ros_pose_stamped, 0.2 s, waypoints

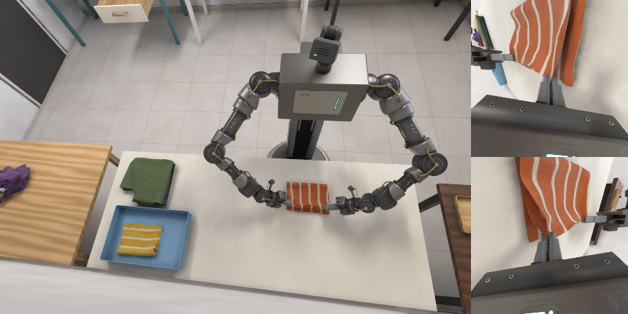R 489 -87 854, -1 75 -66, -23 64 73, 3. L 494 111 855, 2 -75 -66, 21 65 -73, 3. Base. Camera 879 -155 2270, -41 -16 -90, -13 98 -12
right_pose: {position: {x: 0.4886, y: -0.0868, z: 0.8543}, orientation: {x: -0.108, y: 0.905, z: 0.410, w: 0.042}}
right_gripper: {position: 0.0026}
left_pose: {position: {x: 0.4936, y: 0.1112, z: 0.8555}, orientation: {x: 0.093, y: 0.906, z: -0.409, w: 0.051}}
left_gripper: {position: 0.0026}
base: {forward: 0.0000, left: 0.0000, turn_left: 0.000}

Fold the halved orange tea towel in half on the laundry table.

right_pose: {position: {x: 0.4907, y: -0.0887, z: 0.8513}, orientation: {x: -0.103, y: 0.907, z: 0.406, w: 0.040}}
right_gripper: {position: 0.0000}
left_pose: {position: {x: 0.4947, y: 0.1122, z: 0.8534}, orientation: {x: 0.087, y: 0.909, z: -0.405, w: 0.048}}
left_gripper: {position: 0.0000}
base: {forward: -0.0001, left: 0.0000, turn_left: 0.000}
